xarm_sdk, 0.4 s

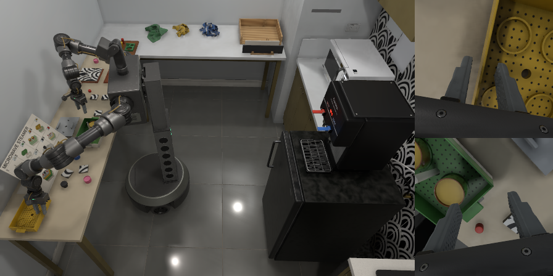R 397 -92 176, 8 8 -99, 71 -70 0, 58. L 587 571 47, 9 37 -93, 97 -23 0, 30. Base. Camera -198 1453 1522, -11 -64 -76, -99 17 0
right.set_servo_cartesian([396.7, -91.9, 176.3, -179.9, -6.5, 45.5])
right.set_gripper_position(450)
left.set_servo_cartesian([586.6, 570.8, 46.5, -179.9, -22.1, 76.5])
left.set_gripper_position(229)
base.move(0.0, 0.0, 0.0)

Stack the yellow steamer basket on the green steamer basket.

right.set_servo_cartesian([396.7, -91.3, 176.3, -179.9, -6.5, 45.5])
left.set_servo_cartesian([586.3, 572.1, 42.9, -179.9, -22.1, 76.5])
base.move(-0.1, 0.0, 0.0)
